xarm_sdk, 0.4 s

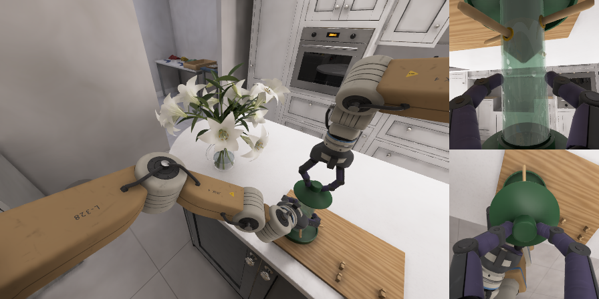R 473 -188 240, 0 0 -100, -24 -97 0, 24, tips 0 -20 145, 0 21 146. L 470 -186 124, 63 -57 -53, 67 74 0, 52, tips 0 35 146, 0 -34 146. Base. Camera 103 15 624, 78 15 -61, 19 -98 0
right.set_servo_cartesian([473.0, -187.8, 240.0, -180.0, -0.1, -13.7])
right.set_gripper_position(165)
right.move_thumb(0.0, -20.3, 145.0)
right.move_index(0.0, 20.8, 145.5)
left.set_servo_cartesian([470.0, -186.4, 124.2, -179.7, 58.1, 138.3])
left.set_gripper_position(351)
left.move_thumb(0.0, 34.8, 145.7)
left.move_index(0.0, -33.9, 146.0)
base.move(0.0, 0.0, 0.0)

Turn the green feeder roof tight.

right.set_servo_cartesian([473.1, -188.2, 239.7, -180.0, 0.1, -65.7])
right.set_gripper_position(64)
right.move_thumb(0.0, 6.2, 132.3)
right.move_index(0.0, -16.1, 125.7)
left.set_servo_cartesian([469.9, -186.7, 124.0, -179.7, 58.1, 138.4])
left.set_gripper_position(252)
left.move_thumb(0.0, 9.8, 138.7)
left.move_index(0.0, 2.2, 134.0)
base.move(0.0, -0.1, 0.0)
